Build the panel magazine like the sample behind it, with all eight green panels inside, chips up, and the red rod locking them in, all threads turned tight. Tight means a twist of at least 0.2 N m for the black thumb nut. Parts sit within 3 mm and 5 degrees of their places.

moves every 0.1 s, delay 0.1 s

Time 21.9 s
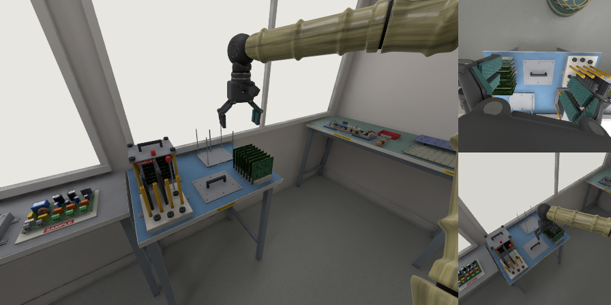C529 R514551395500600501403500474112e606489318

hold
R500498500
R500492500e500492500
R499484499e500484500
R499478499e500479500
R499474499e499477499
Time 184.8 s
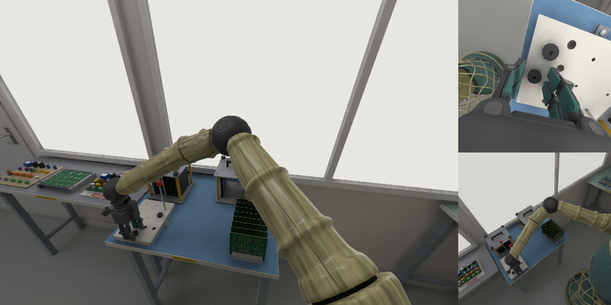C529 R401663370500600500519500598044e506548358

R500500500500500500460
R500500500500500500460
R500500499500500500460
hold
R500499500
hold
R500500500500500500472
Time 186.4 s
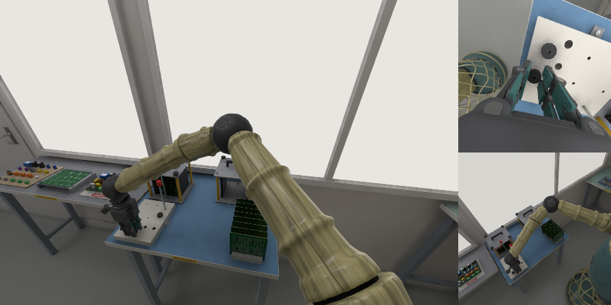C529 R401658370500600500519500598024e507546358

R500442501
R500437500e510468491
R503437502500499499500e513468491
R510441506500497499500e518473494
R526456516499492500500e531480501
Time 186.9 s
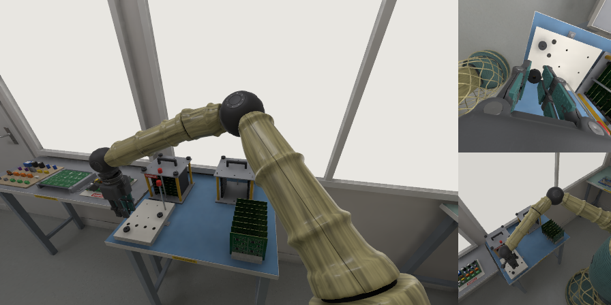C529 R401628370500600500518500598024e513530354

R542472527499488500500e543489508
R551485533499485500500
R553493534500484500500
R553497533500484499500
R554497533500484499500
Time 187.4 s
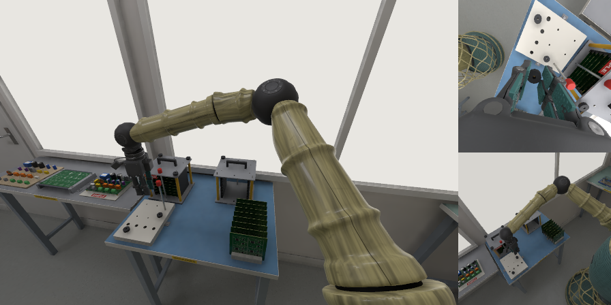C529 R423613383500600500496500600024e536525358

R555496534500484500500
R555496534500484500500
R554496533500484499500
R554497534500485499500
R554496534500485500500
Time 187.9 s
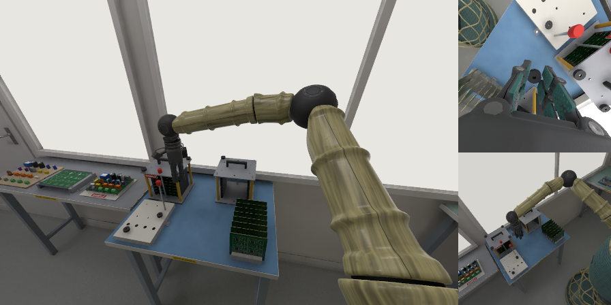C529 R452611401500600500467500594024e562529361

R554496534500484500500
R554496533500484499500
R553496533500484499500
R553496533501484500500
R553496533501484500500
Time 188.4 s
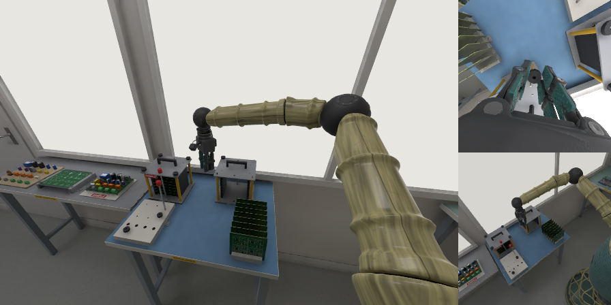C529 R482609419500600499441501580024e585535360

R555496533500484499500
R554496534500484499500
R553496534500484500500
R552496533501484500500
R553496533501484499500
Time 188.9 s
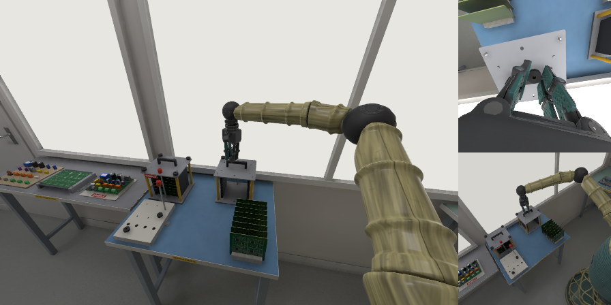C529 R511607437500600499419500559024e601541358

R553496532501484499500
R550497531500485500500
R543500527500487500500
R527507517501492499500
R509512506501497499500
